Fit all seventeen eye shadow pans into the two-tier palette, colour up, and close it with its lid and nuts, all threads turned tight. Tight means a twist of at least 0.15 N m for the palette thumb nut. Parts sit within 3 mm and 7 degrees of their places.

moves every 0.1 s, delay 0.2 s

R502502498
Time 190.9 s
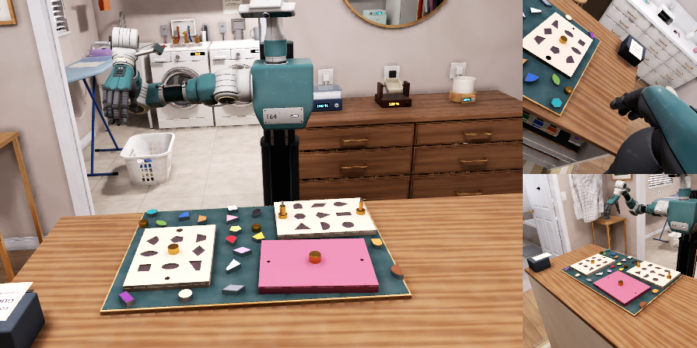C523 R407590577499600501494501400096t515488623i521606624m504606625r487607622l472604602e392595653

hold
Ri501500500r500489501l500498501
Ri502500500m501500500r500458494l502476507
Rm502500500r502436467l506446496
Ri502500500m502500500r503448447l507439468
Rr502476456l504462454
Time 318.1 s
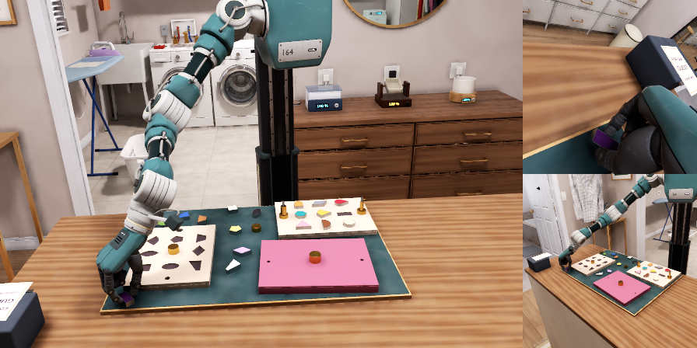C523 R427647446499600499424498435004t515534624i515562625m506544572r490540564l479539557e441582545

R501496501t501508498m500500497r500500497l500500498
R504485503m500500497r500501497l500500498e489493503
R509476506500498500500
R522478513500495500500m500500497r500501497l500501498
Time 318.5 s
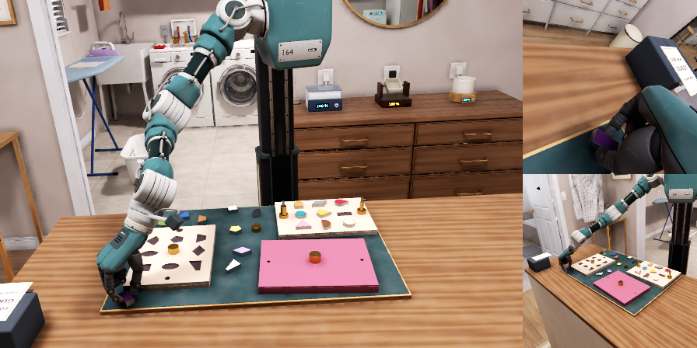C523 R427646446499600499424498435004t515534624i515562625m506544569r490540561l479540555e440582546

R534486521500493500500
R541493525500492500500m500500497r500501498l500501498
R543498525500492500500
R543500525500491500500
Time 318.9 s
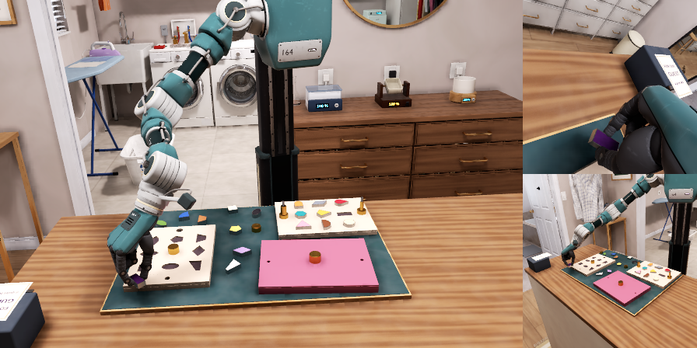C523 R435638452498600499428498430004t515534624i515562625m507544565r490541557l478540552e434581551

R543500525500491500500m500501499r500502499l500501499e494502512
R543500525500491500500e495502509
R543501525501492499500e498504508
R543501525501492499500e500505507
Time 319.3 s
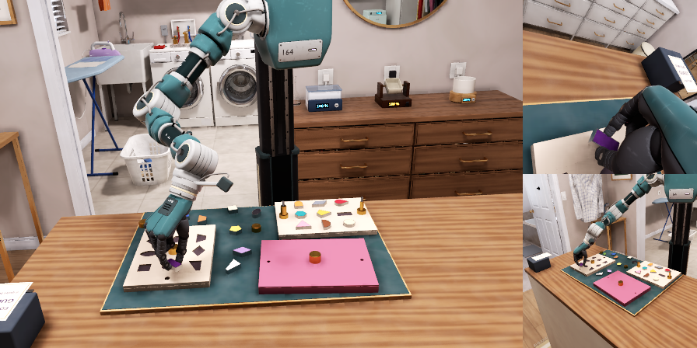C523 R453638462498600499437498422004t515534624i515562625m507544563r490542556l478541551e431583557

R543500525500491500500
R543500525500491500500
R543500525500492500500
R543500525500492500500
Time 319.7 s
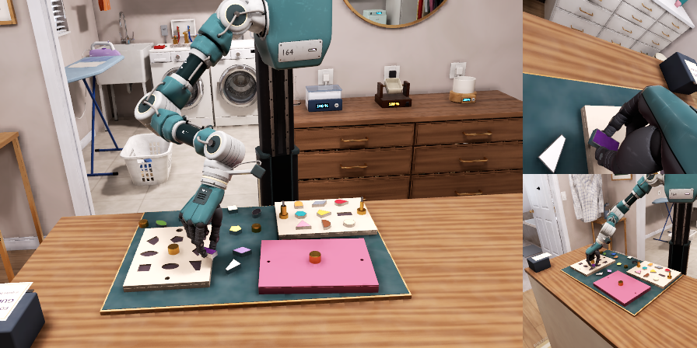C523 R471638473499600499448498415005t515534624i515562625m507545563r490543556l478542550e431586561

R543501525500491500500
R543501525501491500500e510508500
R544501525501491500500e512508498
R544500524500492500500
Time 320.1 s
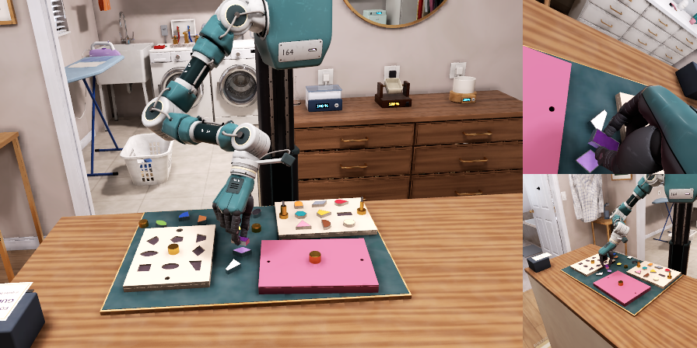C523 R488638484499600498459498409005t515534624i515562625m507545563r490543556l478542550e435591563

R544501525500492500500
R543501525500491500500
R543501525500491500500
R543501525501491500500e520510497
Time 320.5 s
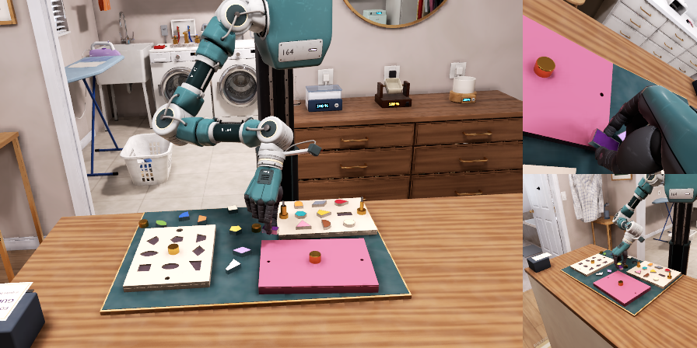C523 R506638495499600499470498405005t515534624i515562625m507545563r490543556l478542550e442595563

R544500525501492499500e522510496
R543500525500492499500e524510497
R543501525500491500500
R543501525500491500500
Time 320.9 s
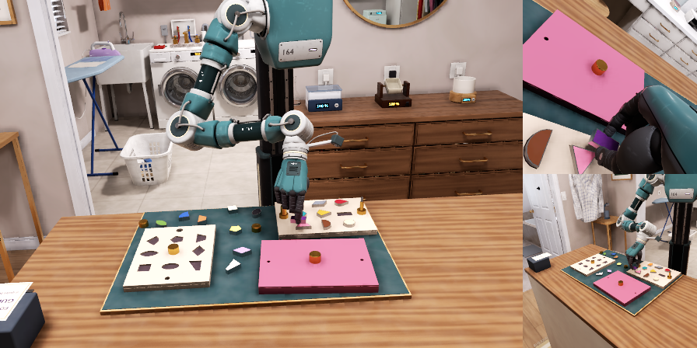C523 R523638506499600499482499402005t515534624i515562625m507545563r490543556l478542550e451600563

R543501525500491500500
R542503524501492500500
R538506522501493500500e527506499
R527512515500495500500e517504500
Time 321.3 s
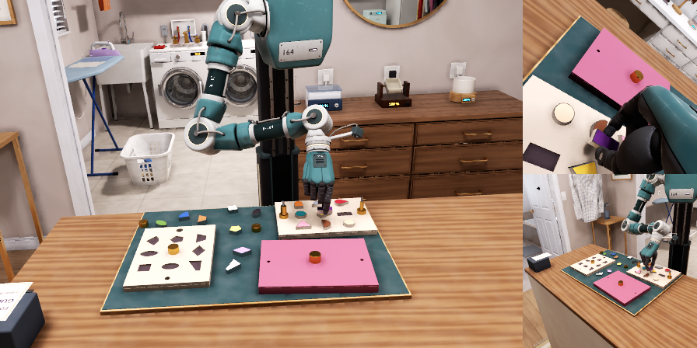C523 R539638515499600499494499400005t515534624i515562625m507545563r490543556l478542550e463605563

R514515508500497499500e508502502
R505512504500499499500e502501502
hold
hold
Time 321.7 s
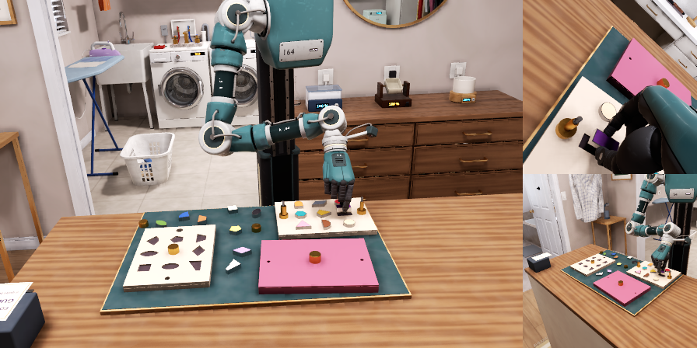C523 R552642524499600499503499400005t515534624i515562625m507545563r490543556l478542550e470607564

hold
R500501500
hold
R499501499
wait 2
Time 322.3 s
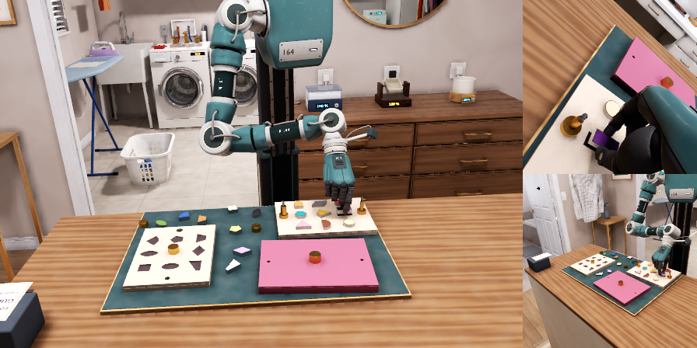C523 R552643524500600499503499400005t515534624i515562625m507545563r490543556l478542550e470607565

hold
R502503501
R503504502
R503505502
hold
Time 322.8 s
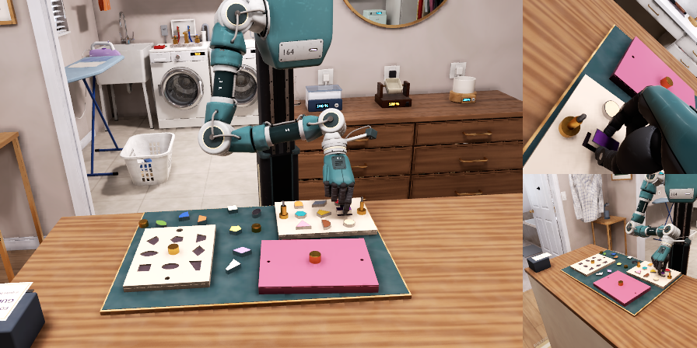C523 R552643524500600499503499400005t515534624i515562625m507545563r490543556l478542550e470607565

R501503500
R501503500
R501502501
R500502502
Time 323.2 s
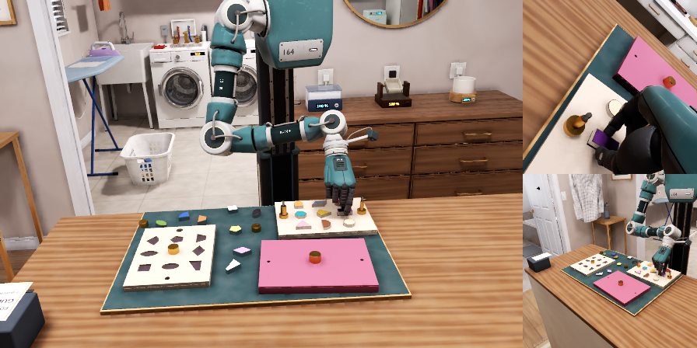C523 R553644524500600499503499400005t515534624i515562625m507545563r490543556l478542550e471607565

hold
R499501501
R499501500500500501500
R499501499
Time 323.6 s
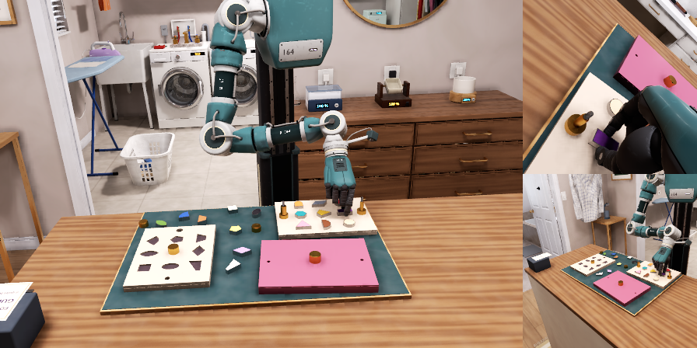C523 R553645524500600499503499400005t515534624i515562625m507545563r490543556l478542550e471608565

R501501499
hold
hold
hold
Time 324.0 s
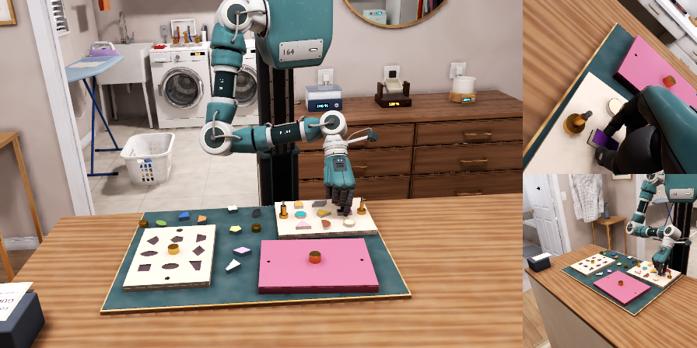C523 R553645524499600499503499400005t515534624i515562625m507545563r490543556l478542550e471607565

Rt501504499i501496499
Rt499500500i500499500
Rt500499500i500501500
Rt500498500i500502500
Rt500498500i500502500
Rt500497500i500503500
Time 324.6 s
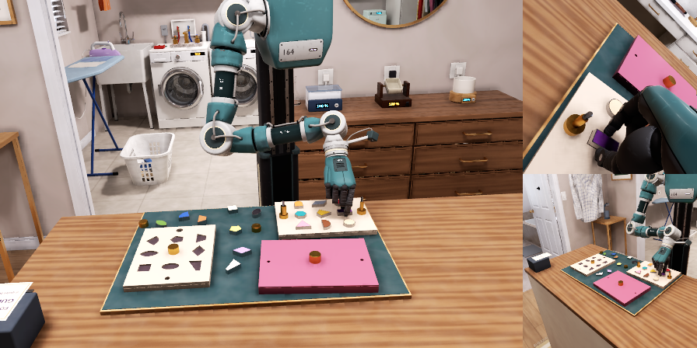C523 R553644524499600499503499400007t515532625i515564625m507545563r490543556l478542550e471608565

Rt500489500i500508500m500499504r500498504l501499503
Rt500487500i500511500m500498507r500499504l500499503
Ri500510500m500499509r500498507l501498506
Rr500500504l500499503
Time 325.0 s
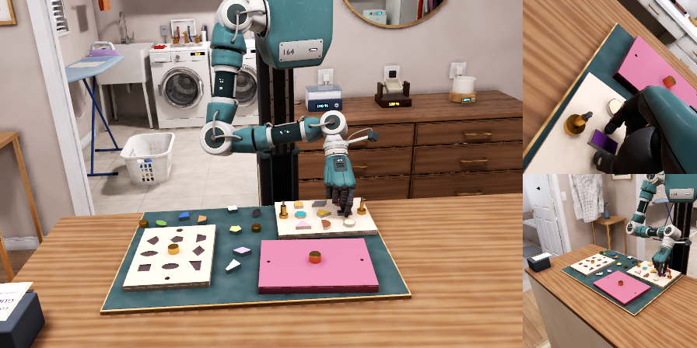C523 R553644524499600499503499400016t515526625i515569625m507544565r490542558l478541552e471608565

Rm500501504r499500503
Rm500500502r500500502l501499503
Rm500500502r500500502
Rr500500502
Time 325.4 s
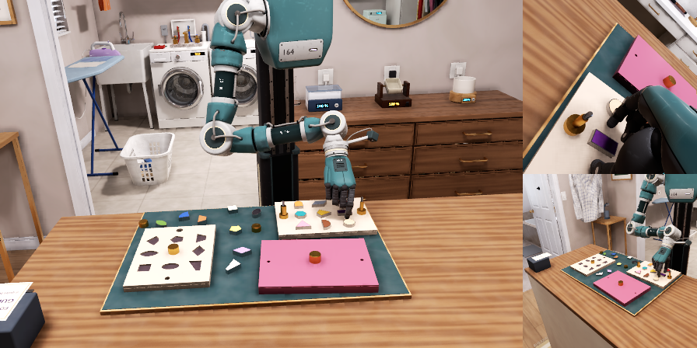C523 R553645524499600499503499400027t515518624i515577625m507544573r490541563l478540556e471608565

R501498501r500500502l500500502
R500492501r500499501
R500489500i500499500r500499501
R500489500i500498500
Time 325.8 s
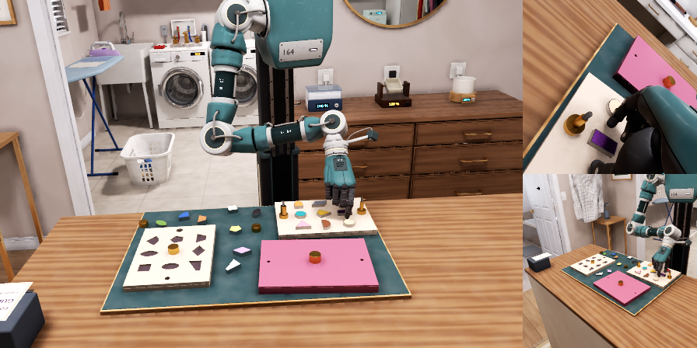C523 R553644524499600499503499400028t515518624i515577625m507543574r490541566l479539559e471608565

R501491500
hold
hold
hold
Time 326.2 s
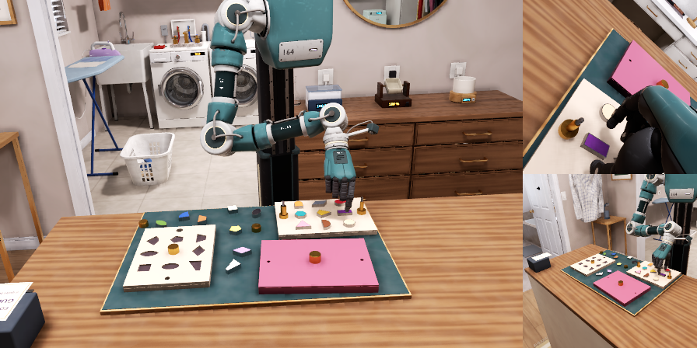C523 R553639524499600499503499400027t515518624i515576625m507543574r490540566l479539560e471607564

R495491499500501500500t500498500i500502500
R486481496500502500500
R469482490500504500500e477493494
R454492486500506500500e463490497
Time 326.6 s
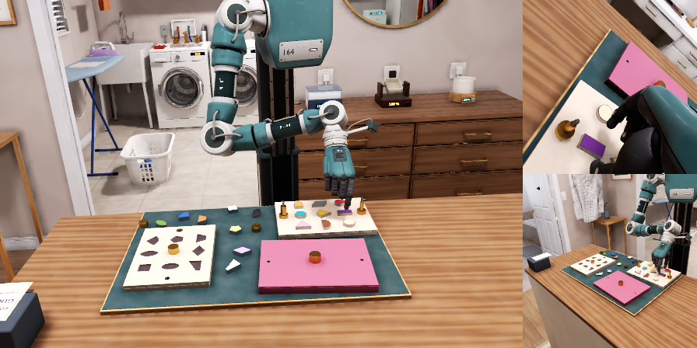C523 R552636524499600499502499400028t515517624i515576625m507543574r490540566l479539560e471607564

R444498482500508500500e455487502
R442500482500508500500e454484505
R442501482500508500500e454481507
R443501482500508500500e456479507
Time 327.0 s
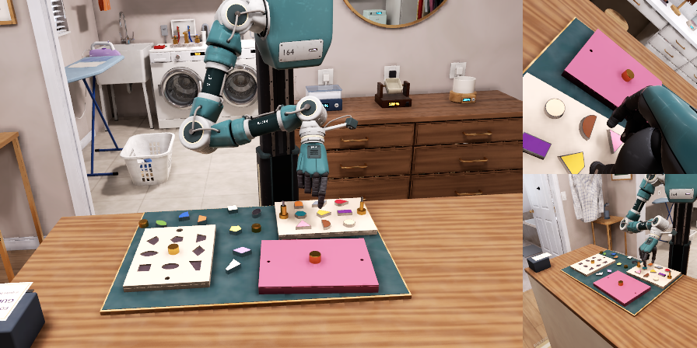C523 R532632517499600499493499400029t515516624i515577625m507543574r490540566l479539560e458603563

R444501482500508500500e458477508
R444501482500508501500e459475508
R444501482499508501500e461472508
R444500482499508500500e463469508
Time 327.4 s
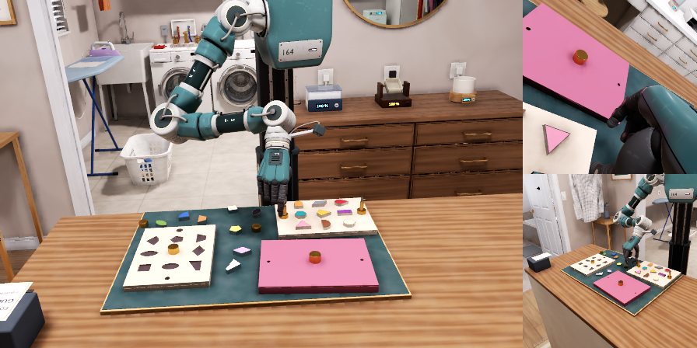C523 R511633510500600500483500401029t515516624i515577625m507543574r490540566l479539560e439595566

R444500482500508500500e465467508
R444500482500508500500e469466507
R444501482500508501500e471466507
R444501482500507501500
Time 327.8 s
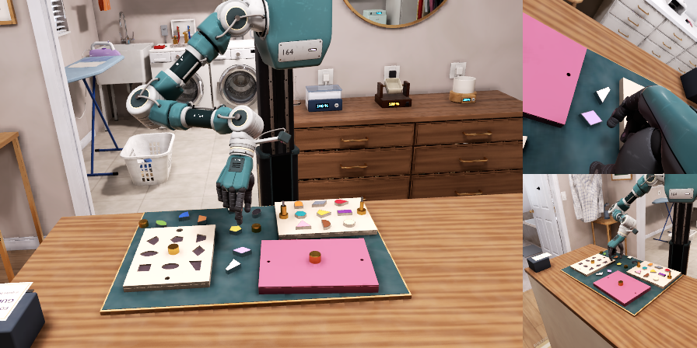C523 R485633500500600500470500405029t515516624i515577625m507543574r490540566l479539560e424583570

R444501482500507500500
R445500483500508500500
R451502485500507500500
R459506487499506501500
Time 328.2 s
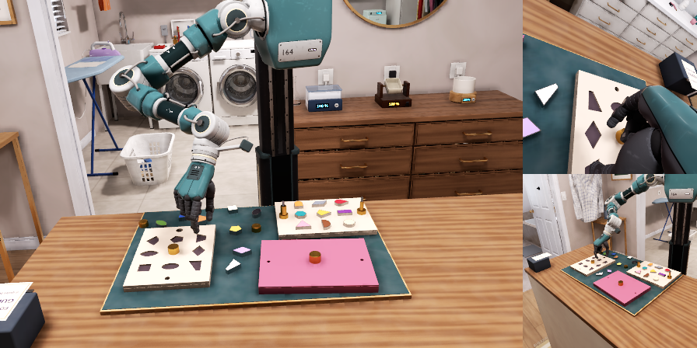C523 R461633492500600500460500408029t515516624i515577625m507543574r490540566l479539560e413570572

R474512491499504501500
R488515496
R498511499500501500500
R500505501
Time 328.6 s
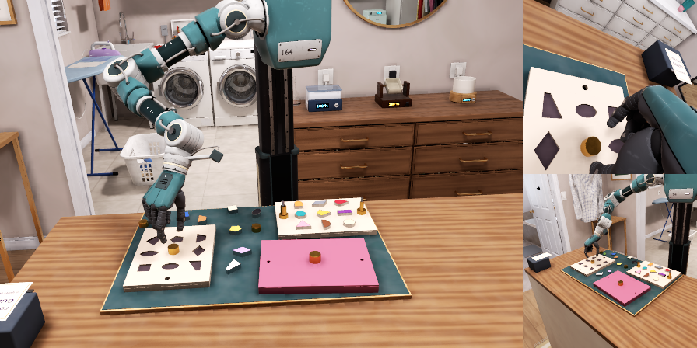C523 R446636487500600500453500412029t515516624i515577625m507543574r490540566l479539560e410564573

hold
hold
hold
hold
R502500500
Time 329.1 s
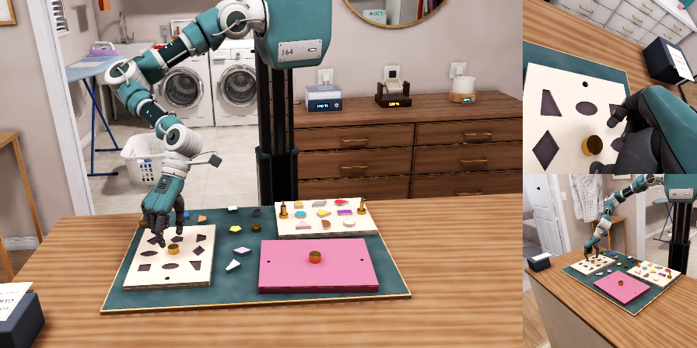C523 R445638487500600500453500412029t515516624i515577625m507543574r490540566l479539560e410565574

hold
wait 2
R502507500t500506500i500496500
R502512499
R502514499i500496500
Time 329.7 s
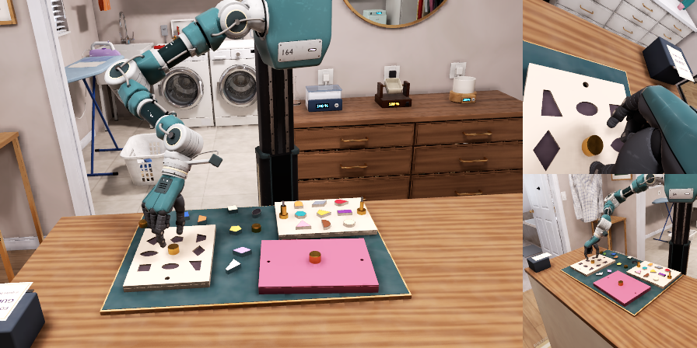C523 R446638487500600500453500412029t515516624i515577625m507543574r490540566l479539560e411565573

R501513499t500505500i500496500
R501510500t500504500i500496500
R501506500t500504500i500496500
Rt500504500i500496500
